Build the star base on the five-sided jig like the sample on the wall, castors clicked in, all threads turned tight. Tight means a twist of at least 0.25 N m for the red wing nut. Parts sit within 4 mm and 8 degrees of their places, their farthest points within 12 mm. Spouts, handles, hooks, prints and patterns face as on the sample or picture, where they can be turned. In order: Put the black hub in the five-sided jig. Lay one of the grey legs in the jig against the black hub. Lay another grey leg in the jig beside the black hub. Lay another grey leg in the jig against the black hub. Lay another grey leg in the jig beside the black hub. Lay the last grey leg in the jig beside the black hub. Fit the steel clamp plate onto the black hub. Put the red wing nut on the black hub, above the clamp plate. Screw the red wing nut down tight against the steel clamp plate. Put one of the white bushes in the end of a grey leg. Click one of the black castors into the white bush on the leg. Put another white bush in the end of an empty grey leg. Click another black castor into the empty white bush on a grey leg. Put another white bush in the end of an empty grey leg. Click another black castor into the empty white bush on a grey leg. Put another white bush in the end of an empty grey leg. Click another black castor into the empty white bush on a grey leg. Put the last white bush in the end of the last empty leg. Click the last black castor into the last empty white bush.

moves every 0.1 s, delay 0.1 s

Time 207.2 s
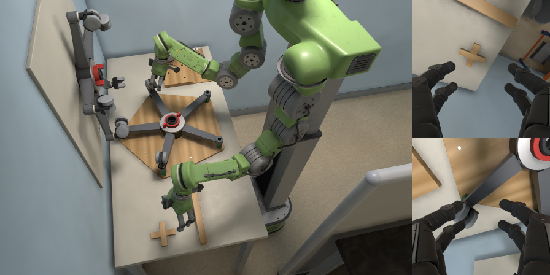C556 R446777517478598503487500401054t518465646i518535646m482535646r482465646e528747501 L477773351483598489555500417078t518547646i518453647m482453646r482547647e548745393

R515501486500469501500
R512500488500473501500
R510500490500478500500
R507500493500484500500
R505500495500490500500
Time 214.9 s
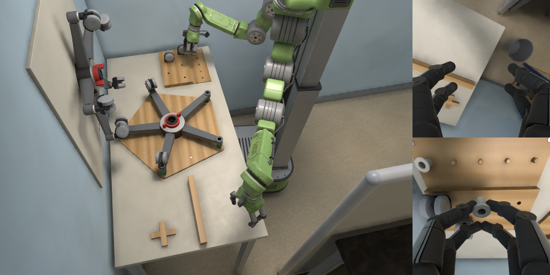C556 R477795589477597496520501402011t518487647i518514646m482506644r482494644e565751581 L540768353500600501556501417078t518547646i518453647m482453646r482547647e559722426

R482498447
R484497445
R487498444
R490498444498500501500
R493498444
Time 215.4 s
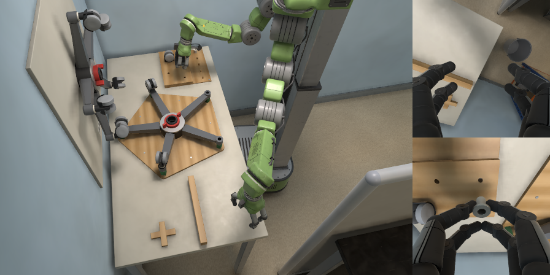C556 R468794564476597495520500402011t518487647i518514646m482506644r482494644e557751579 L540768353500600500556500417078t518547646i518453647m482453646r482547647e559722426

R495498443
R499498443
R503498443498499501500
R507497444
R509497444
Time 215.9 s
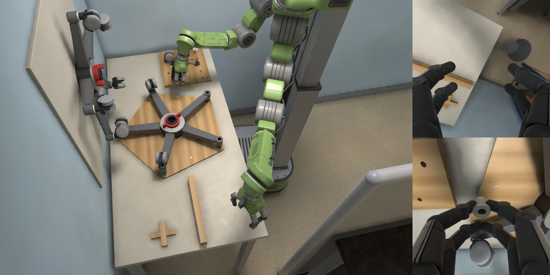C556 R466793534475597494520499402011t518487647i518514646m482506644r482494644e549749571 L540768353500600500556500417078t518547646i518453647m482453646r482547647e559722426

R513497445498500500500
R517498446
R521498448498500501500
R523497449
R527498450
